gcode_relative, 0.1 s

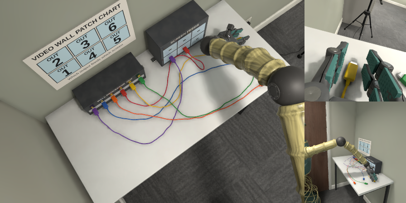R 887 -623 35, -1 -87 -49, -100 1 -1, 38. Base. Camera 478 51 1185, 31 -11 -94, -54 -84 -8

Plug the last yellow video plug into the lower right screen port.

G91 G1 X0.3 Y5.2 Z2.9 A0.9 B0.3 C-0.5 S37.9
